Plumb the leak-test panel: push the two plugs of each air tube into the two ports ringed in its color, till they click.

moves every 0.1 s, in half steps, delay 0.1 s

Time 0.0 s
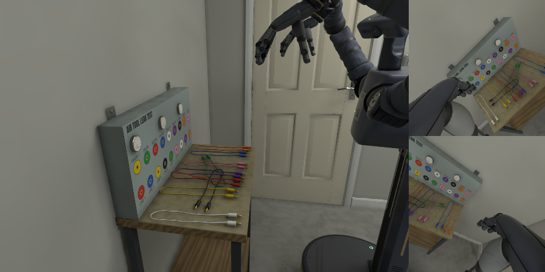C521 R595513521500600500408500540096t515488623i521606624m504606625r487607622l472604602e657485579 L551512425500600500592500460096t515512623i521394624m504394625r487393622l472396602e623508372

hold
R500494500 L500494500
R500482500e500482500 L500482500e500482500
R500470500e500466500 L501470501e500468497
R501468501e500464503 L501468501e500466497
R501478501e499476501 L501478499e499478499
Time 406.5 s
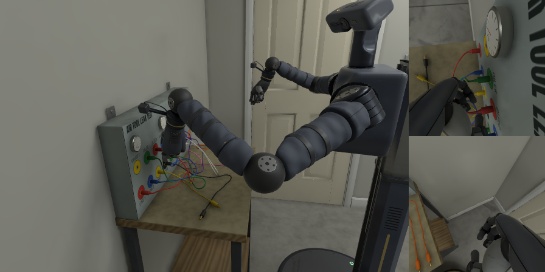C521 R564579576486585450460542582011t517528606i517566608m506543574r490540566l478539560e653561599 L463582447470553579503417556013t518472606i517433608m506456575r490460566l478461557e532570375

L548488474484566504500
L544492481483566506500i500501500l500500501
L539494485485568507500
L537496485485568510500
L535498487487566513500
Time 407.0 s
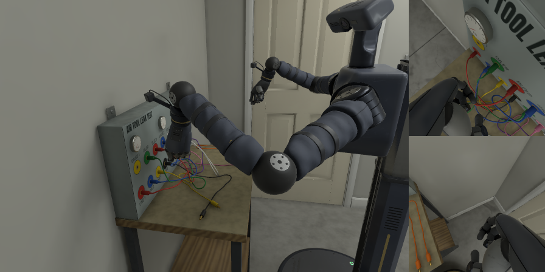C521 R564579576486585450460542582011t517528606i517566608m506543574r490540566l478539560e653561599 L477580441517565574543427554012t518472607i517434608m506456575r490460566l479461559e534566370

L532500490490566513500
L528504491490566513500e504490490
L525506491492566514500
L524508493495568517500
L524510493497568517500
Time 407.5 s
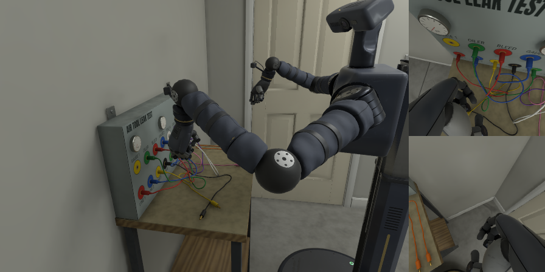C521 R564579576486585450460542582011t517528606i517566608m506543574r490540566l478539560e653561599 L486581437547575547577439521011t518472607i517434608m506456575r490460566l479461559e535564367

L521512493500566517500
L518514493500566517500
L517516494503566517500
L514516494506566517500
L514518494507566515500
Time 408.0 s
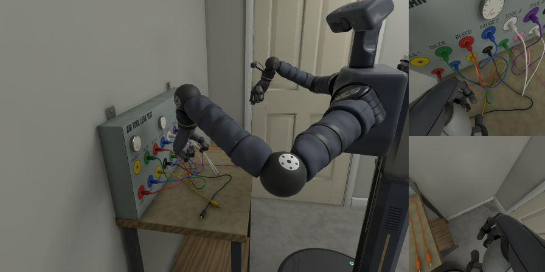C521 R564579576486585450460542582011t517528606i517566608m506543574r490540566l478539560e653561599 L492586434553583515582453469011t518472607i517434608m506456575r490460566l479461559e538566365

L513518493509566514500
L511520494510566513500
L510522496511566511500
L508524497514566511500
L508524497516566510500
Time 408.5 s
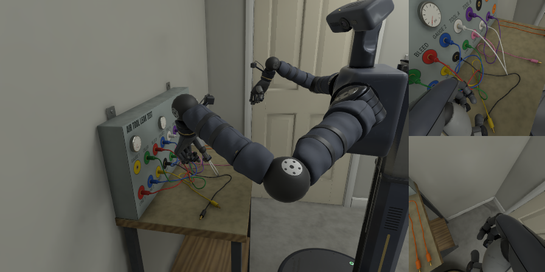C521 R564579576486585450460542582011t517528606i517566608m506543574r490540566l478539560e653561599 L494591431544589492552467421011t518472607i517434608m506456575r490460566l479461559e538569365

L508526497516568507500
L507528496516568504500
L507530496516566501500
L510532496517566500500
L510534496517566497500e485504524
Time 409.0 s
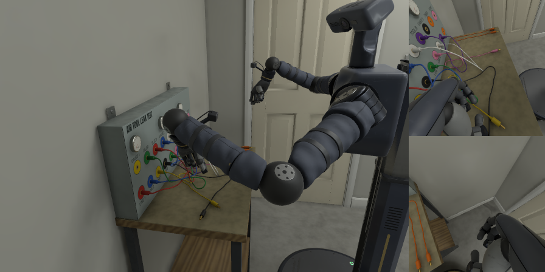C521 R564579576486585450460542582011t517528606i517566608m506543574r490540566l478539560e653561599 L496599430532593482495483402011t518472607i517434608m506456575r490460566l479461559e536574371

L508538497516566496500e482486521
L507546496516564496500e476482524
L507554496514560494500e479484524
L506552497508542494500e485492521
L501544499506524497500e493502516
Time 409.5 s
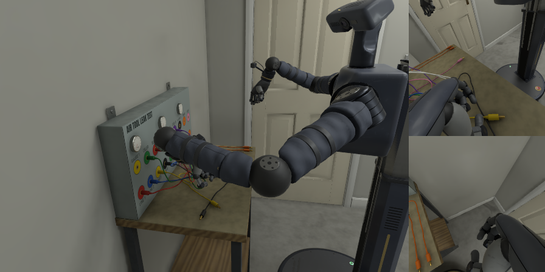C521 R564579576486585450460542582011t517528606i517566608m506543574r490540566l478539560e653561599 L498612429525595479440498420011t518472607i517434608m506456575r490460566l479461559e531571377

L501526499
L501508499500502500500
hold
R500500500
L501502501
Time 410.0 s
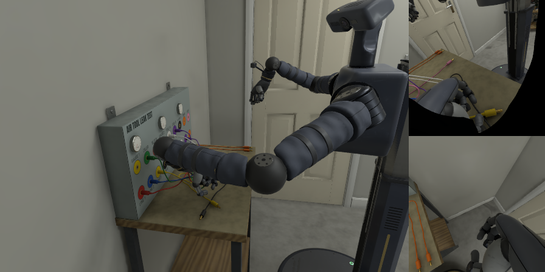C521 R564579576486585450460542582011t517528606i517566608m506543574r490540566l478539560e653560599 L498616429524595479435500424011t518472607i517434608m506456575r490460566l479461559e531571378

L506510497499500501500
L510520490496500504500
L513532487496500504500
L514538489496500504500
L511536491
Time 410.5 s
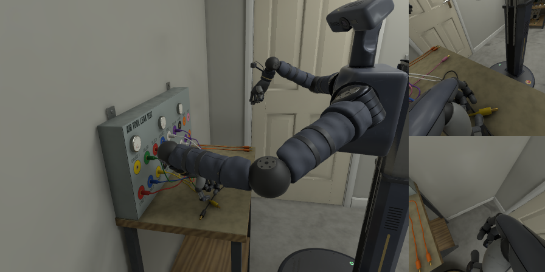C521 R564579576486585450460542582011t517528606i517566608m506543574r490540566l478539560e653561599 L501623426522595476435495424011t518472607i517434608m506456575r490460566l479461559e533573375

L506528494497500503500
L503520497
L501514499
L501508501
hold
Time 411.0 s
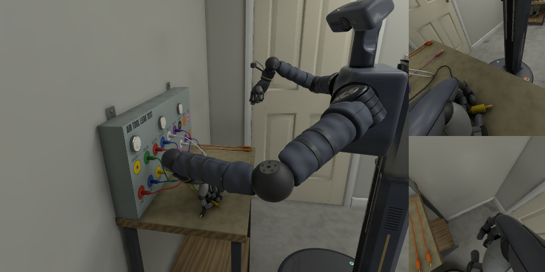C521 R564579576486585450460542582011t517528606i517566608m506543574r490540566l478539560e653560599 L502627426520595475435494424011t518472607i518435607m506456575r490460566l479461559e534575374

hold
L499504499t499500500
Lt499500499
Li499499501
hold
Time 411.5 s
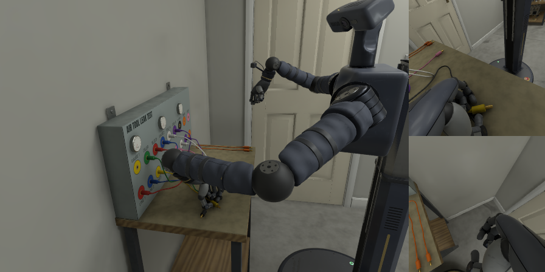C521 R564579576486585450460542582011t517528606i517566608m506543574r490540566l478539560e653561599 L502628426520595475435494424011t517472606i518435607m506456575r490460566l479461559e534575375

hold
Lt500496500i500504501
hold
hold
Lt500497500i500505500
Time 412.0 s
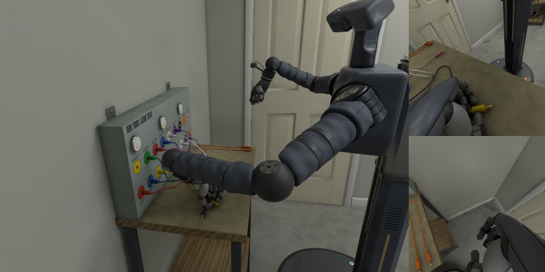C521 R564579576486585450460542582011t517528606i517566608m506543574r490540566l478539560e653561599 L502627426520595475435494424006t517468606i518438607m506456575r490460566l479461559e534575375

hold
Lt500498500i500504500
Lt501498499i501504499m500500499
Lt502487493i503513493m500500497r500500497l500500498
Lt503478486i505520486
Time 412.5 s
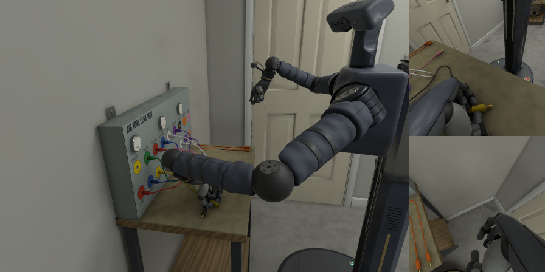C521 R564579576486585450460542582011t517528606i517566608m506543574r490540566l478539560e653561599 L501628426520595475435494424002t518466606i520443607m506456573r490460566l479461559e534575375

Lt503475484i503522484m500500497r500500497l501500497
L503492500t503477486i501519487m500500497r500500497
L501478501t502481490i502516491m500500497r500500497l501499497
L500460503499496501500t501485492i502514493m500500497r500500497
L499442501499490501500t501488494i502511495m500500497r500500497l500500498
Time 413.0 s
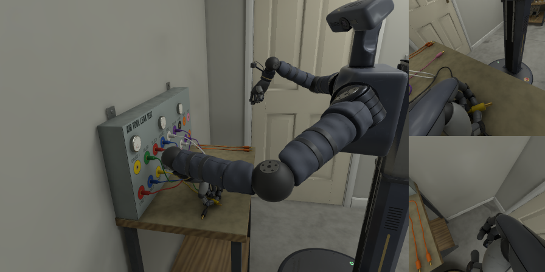C521 R564579576486585450460542582011t517528606i517566608m506543574r490540566l478539560e653561599 L502623426520594474436493423000t518465606i519443607m506456569r490460561l479460555e534573374

L497420497494478503500m500500497l500500498
L497402494490458504500m500500497r500499497l500500498
L496404493486444503500i502512493m500500497l500499498e512454462
L490424490483438503500
L487444490482436502500m500499498r499499499l500499499
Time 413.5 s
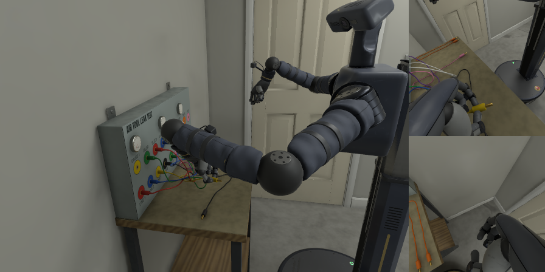C521 R564579576486585450460542582011t517528606i517566608m506543574r490540566l478539560e653561599 L500600424528593474472482406001t517465606i520443608m506456564r490459557l479459552e536563366

L486460489483436500500l500499499
L481468488483434497500r500499499
L481472488483434495500r500499499
L481476488484436493500
L481480488486436492500
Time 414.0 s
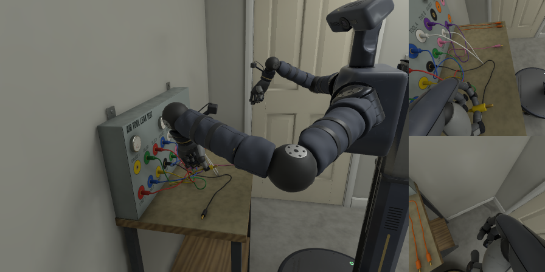C521 R564579576486585450460542582011t517528606i517566608m506543574r490540566l478539560e653561599 L496591422545588482529466410001t517465606i521443608m506455563r490458556l478458551e540558360

L481484488486434489500
L481486488486434489500
L481486488487436487500
L480486489491436486500
L480490489493436485500
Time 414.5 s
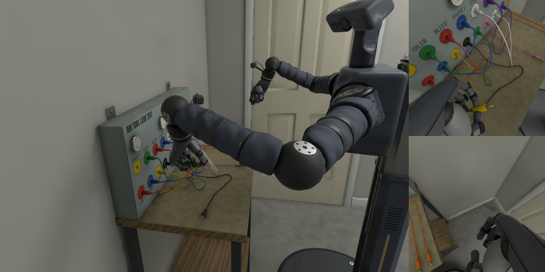C521 R564579576486585450460542582011t517528606i517566608m506543574r490540566l478539560e653561599 L492587419559580505570452447001t517465606i521443608m506455563r490458556l478458551e542556358

L479492488494434483500e504488493
L479492490496434482500e504486493
L479492493497436483500t503488493
L479496493500436483500
L477498495503434483500
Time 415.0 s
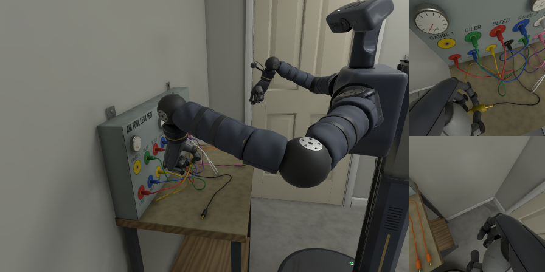C521 R564579576486585450460542582011t517528606i517566608m506543574r490540566l478539560e653561599 L486585418558571540578438496001t518465606i521443608m506455563r490458556l478458551e543554356

L477500495504434484500
L477502495505434483500
L477504497507436484500
L476506499508436486500
L475508500513434487500
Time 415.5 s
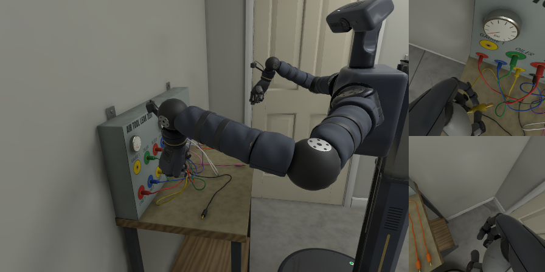C521 R564579576486585450460542582011t517528606i517566608m506543574r490540566l478539560e653561599 L478585418533560573557426535001t518465606i521443608m506455563r490458556l478458551e547553353

L470508502514434489500
L467508502514436489500
L463508503514434491500
L458508506514438494500
L449508509514444494500
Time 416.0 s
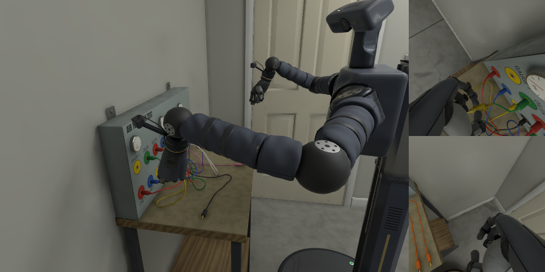C521 R564579576486585450460542582011t517528606i517566608m506543574r490540566l478539560e653561599 L467587420487548587523416550001t518465606i521443608m506455563r490458556l478458551e549554351

L448506511511458497500
L458504509506478500500
L472500506503490500500
hold
hold
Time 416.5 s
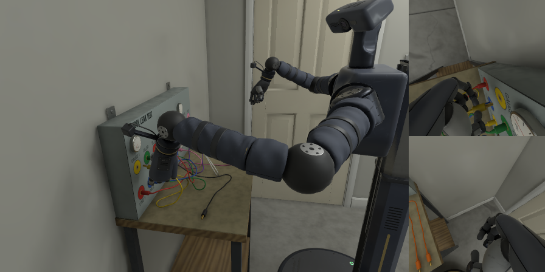C521 R564579576486585450460542582011t517528606i517566608m506543574r490540566l478539560e653561599 L456588422470543585511413548001t518465606i521443608m506455563r490458556l478458551e544556355

hold
hold
L494502503496492487500t503487493e485496516
L492504506493484476500
L490502507494488480500t503485491i501514491
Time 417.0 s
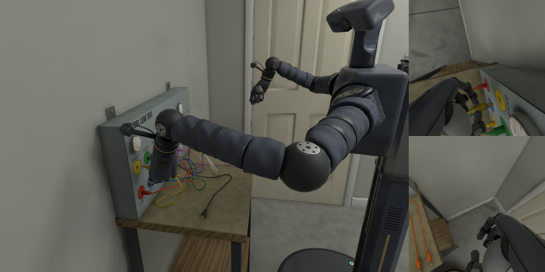C521 R564579576486585450460542582011t517528606i517566608m506543574r490540566l478539560e653560599 L456588422469548582501414551001t519465606i521443608m506455563r490458556l478458551e541556358

L490502504t502486492i501513492
L490500502i501513493
L492500500t501487493i503512493
hold
hold
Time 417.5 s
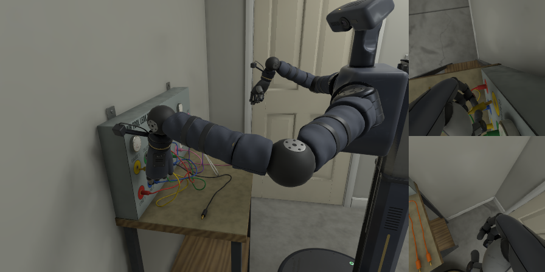C521 R564579576486585450460542582011t517528606i517566608m506543574r490540566l478539560e653560599 L453588422469550581497415552001t520465606i518443608m506455563r490458556l478458551e538556362

hold
hold
L499500499504512513500
L496500499506520523500
L496500499504514518500t500485492i503514492
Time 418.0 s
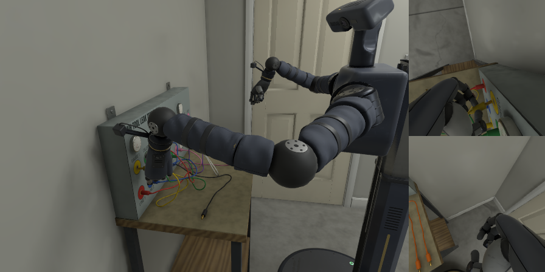C521 R564579576486585450460542582011t517528606i517566608m506543574r490540566l478539560e653560599 L453588422471546584508414550001t520465606i518443608m506455563r490458556l478458551e540557359

L496500501t500487493i503512493
L493500502500502500500
L492498503
L489498503t501484491i503515490
Lt502482489i504518488
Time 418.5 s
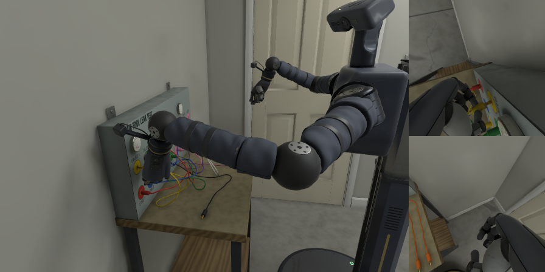C521 R565579576486585450460542582011t517528606i517566608m506543574r490540566l478539560e653560599 L452588423473545585512414549001t518465606i518443608m506455563r490458556l478458551e540557360

Lt503479487i505520486
Li504520486r500499499
hold
Lt503477485i505522484
Lt503474481i506525480
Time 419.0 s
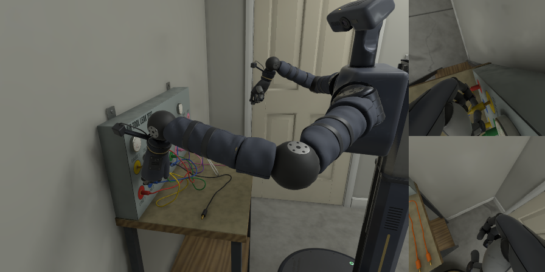C521 R565579576486585450460542582011t517528606i517566608m506543574r490540566l478539560e653560599 L451588423472544585512414549000t518465606i518443608m506455563r490457556l478458551e540557360

L493498499500498500500
L491496494
L490494490501498501500t504474482
L490494490501494501500
L490494493501482501500
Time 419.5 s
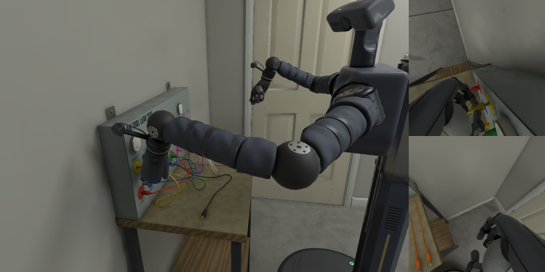C521 R565579576486585450460542582011t517528606i517566608m506543574r490540566l478539560e653560599 L451587422470544585511413549000t517464606i518442608m506455563r490457556l478458551e540557360

L487492496499472501500
L483492497497470500500
L480492500497472500500
L479496502t505474481i507526478
L476494502501496499500
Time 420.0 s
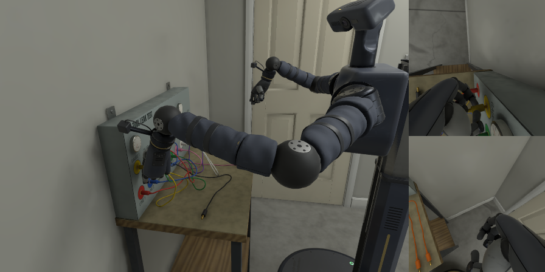C521 R565579576486585450460542582011t517528606i517566608m506543574r490540566l478539560e653560599 L449586421453546576500414552000t515464606i518442609m506455563r490457556l478458551e540557360

L475494503501502499500t506473480i507528477
L475496503
L475498503500502500500
L475498503
L475498506
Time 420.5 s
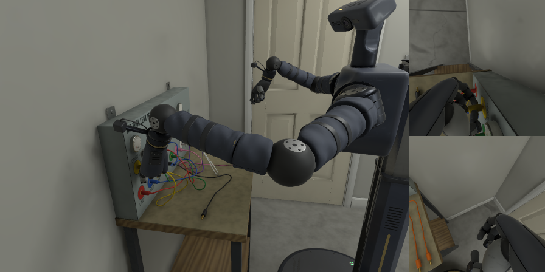C521 R565579576486585450460542582011t517528606i517566608m506543574r490540566l478539560e653560599 L447586422456546577499414552000t512461604i518440609m506455563r490457555l478458551e537557363

R493502502 L475498506
hold
hold
L489498500t509478485i507528479r500500501l500500501
L494500500t507490494i504517489m500501505r500500503l501501503
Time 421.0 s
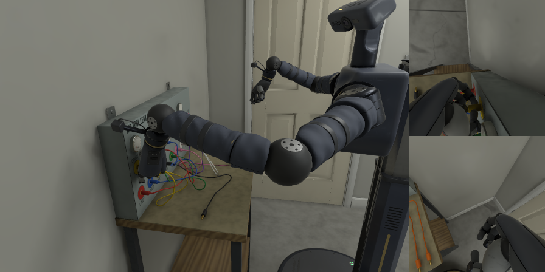C521 R565579576486585450460542582011t517528606i517566608m506543574r490540566l478539560e653560599 L446586422455546577500414551000t512461604i518439609m506455563r490457556l478458551e537557363

R494502500 L500500500t505504501i500501497m500500506r500502507l501502507
L503498500500502500500t505510503i500495499m500502508r500503508l500502505
L508490491496508499500t504511503i499493499m500502505r500502507l500501503
L518482479493516499500m500501504r500501506l500500502
L536470471486530497500t500503500m500499503
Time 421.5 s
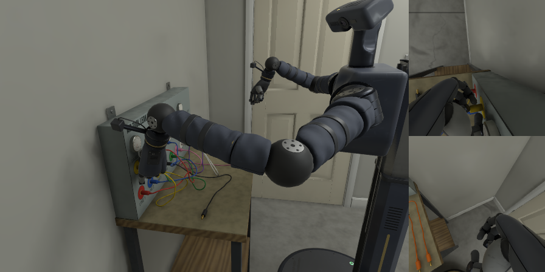C521 R564579576486585450460542582011t517528606i517566608m506543574r490540566l478539560e653560599 L448584420460548578503415553012t518472607i517434607m506458572r490460566l478461557e539556361

L552458472477546497500t500499499i500501500r500500501
L558454487475556497500i500501500l500500501e501472493
L557456502473562499500r500500499
L554458516472562503500
L553460526472562506500
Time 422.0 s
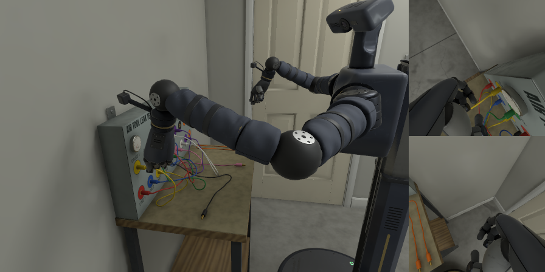C521 R564579576486585450460542582011t517528606i517566608m506543574r490540566l478539560e652561599 L464573417500567574533430563011t518472606i517434608m506457574r490460567l478461559e539550360

L553460529473560507500
L550462529473560510500
L550462529473560513500
L550462529475560514500
L550462529476560516500
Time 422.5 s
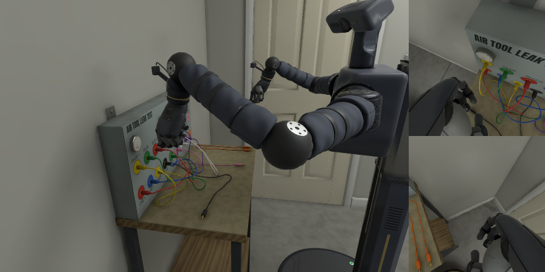C521 R564579576486585450460542582011t517528606i517566608m506543574r490540566l478539560e652561599 L479564424527585546573451548011t518472606i517434608m506457574r490460566l478461559e536547363

L550462529478560520500
L550462529480560523500e501484499
L550462529482560524500e501484499
L550464529483558526500e503486497
L550464529488558527500
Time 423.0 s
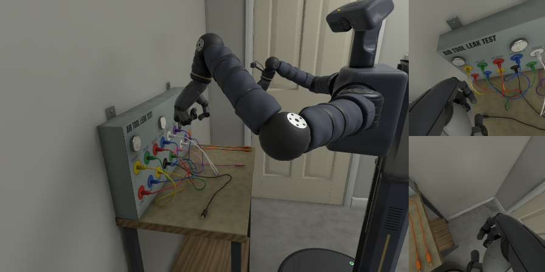C521 R564579576486585450460542582011t517528606i517566608m506543574r490540566l478539560e653561599 L493554431523596512597476506011t518472606i517434608m506457574r490460566l478461559e536543364

L550462529492558528500
L550464526492556528500
L543468522495548526500
L531476517499536518500
L516488510502520510500
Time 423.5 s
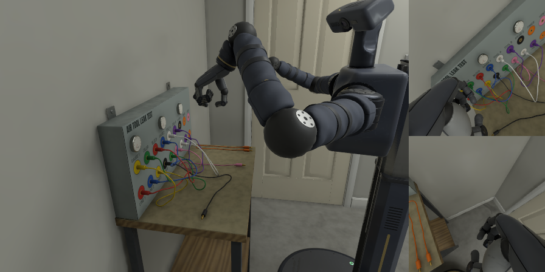C521 R564579576486585450460542582011t517528606i517566608m506543574r490540566l478539560e653561599 L504545437501600499592499461011t518472606i517434608m506457574r490460566l478461559e538541361

hold
hold
hold
hold
B500500507
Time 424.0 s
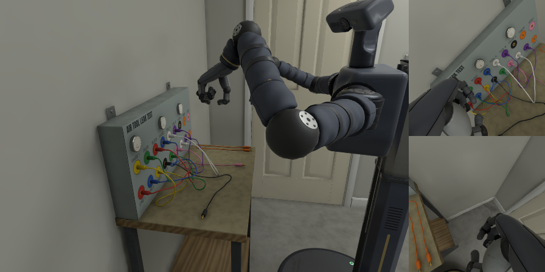C521 R564579576486585450460542582011t517528606i517566608m506543574r490540566l478539560e653561599 L504545438500600500591500458011t518472606i517434608m506457574r490460566l478461559e538541361

B500500519
R499500499 L500500497 B500500534
B500500547
R499500496 L500500494 B500500557
R499500496 B500500565
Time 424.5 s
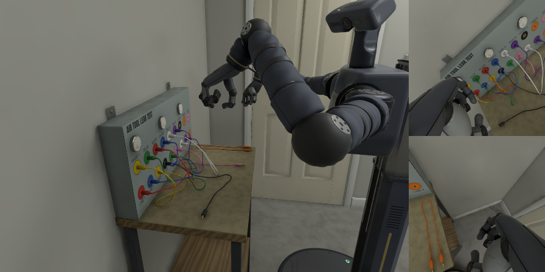C521 R549579565493585448449542575011t517528606i517566608m506543574r490540566l478539560e633561599 L509545419500600500596500471011t518472606i517434608m506457574r490460566l478461559e553541348

L501500499 B500500570
B500500573
R500498500 B500500573
B500500571
B500500566
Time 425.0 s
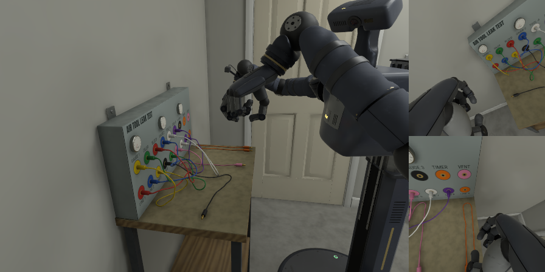C521 R523579536508585448431542559011t517528606i517566608m506543574r490540566l478539560e595561592 L525545385500600500600500498011t518472606i517434608m506457574r490460566l478461559e587541328

B500500558
B500500547
B500500535
R501500504 B500500522
L499500504 B500500509
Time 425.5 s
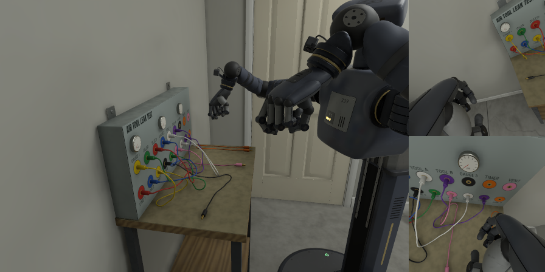C521 R513579516516585450422542547011t517528606i517566608m506543574r490540566l478539560e574561583 L538545367500600500599500515011t518472606i517434608m506457574r490460566l478461559e609541321

R501500504
hold
hold
hold
hold
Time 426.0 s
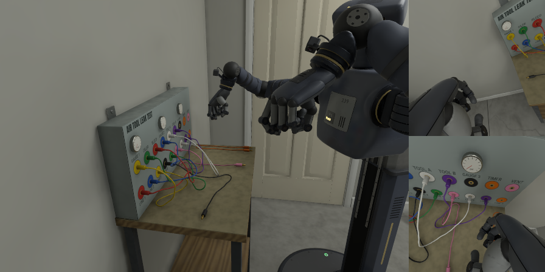C521 R513579516516585450422542547011t517528606i517566608m506543574r490540566l478539560e574561583 L538545367500600500599500515011t518472606i517434608m506457574r490460566l478461559e609541321

R498504484501500501500
R494508466501498504500
R488514441502496507500
R485522418504494510500
R483526400506494511500
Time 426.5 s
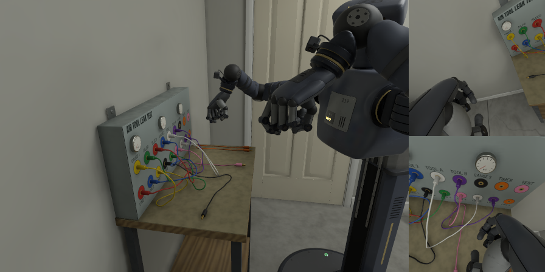C521 R510583504513587453419537545011t517528606i517566608m506543574r490540566l478539560e565566576 L538545367500600500599500515011t518472606i517434608m506457574r490460566l478461559e608541321

R482528390504494513500
R480530386503494514500
R482530384504492516500
R482530384504492516500
R480528386503494514500e451518410
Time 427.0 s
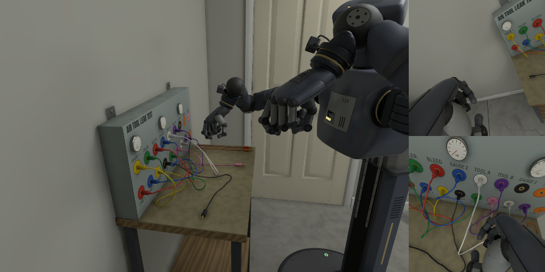C521 R505591473505590457412524541011t517528606i517566608m506543574r490540566l478539560e548575553 L538545367500600500599500515011t518472606i517434608m506457574r490460566l478461559e608541321

R480530386503494514500e458512409
R482530384503492514500e465512407
R482530384502492513500
R480530386502494513500
R480536389503494514500
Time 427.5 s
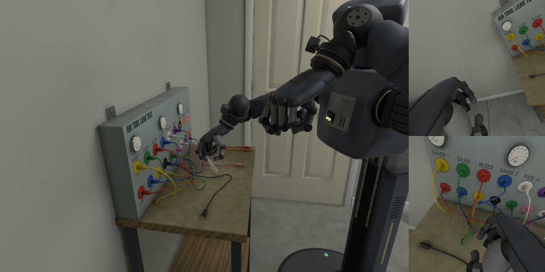C521 R499599441497592460407512535011t517528606i517566608m506543574r490540566l478539560e539579527 L538545367500600500599500515011t518472606i517434608m506457574r490460566l478461559e608541321

R482544393502492516500e492508414
R485554410502494513500
R486558431500496511500
R492556459500496508500
R497546483
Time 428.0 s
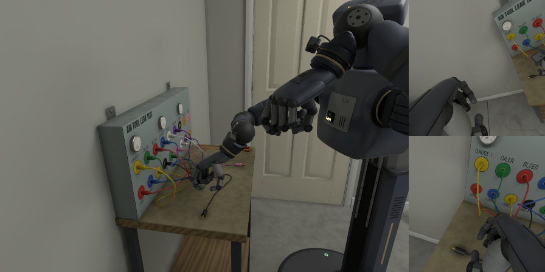C521 R495613419489592462405501530011t517528606i517566608m506543574r490540566l478539560e539583509 L538545367500600500599500515011t518472606i517434608m506457574r490460566l478461559e608541321

R497528497499498501500
hold
hold
hold
R499510496500502500500
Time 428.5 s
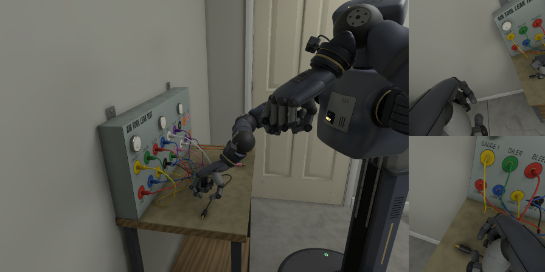C521 R495616418488591461404500529011t517528606i517566608m506543574r490540566l478539560e540584509 L538545367500600500599500515011t518472606i517434608m506457574r490460566l478461559e608541321

R497520489
R496532484503502500500
R496538484
R497534489e504506487
R497528494
